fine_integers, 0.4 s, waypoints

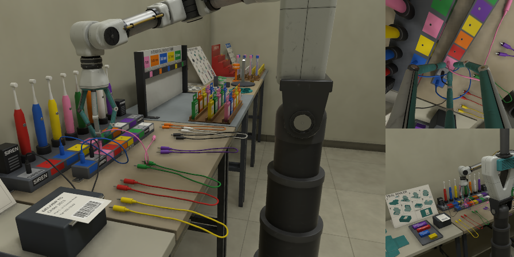R 571 -103 91, 0 -1 -100, -100 3 0, 22, tips 0 -18 199, 15 9 199, -15 9 199. Base. Camera 45 644 391, 28 -91 -31, -96 -29 -1
57056,-10322,9087,21855,-22549,106,2201,0,-1770,19943,1503,876,19947,-1473,872,19946,0,0,0

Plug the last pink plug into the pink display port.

56384,-11566,17087,19859,-24121,1417,2297,0,-1816,19989,1509,886,19942,-1440,880,19950,-6,-49,1
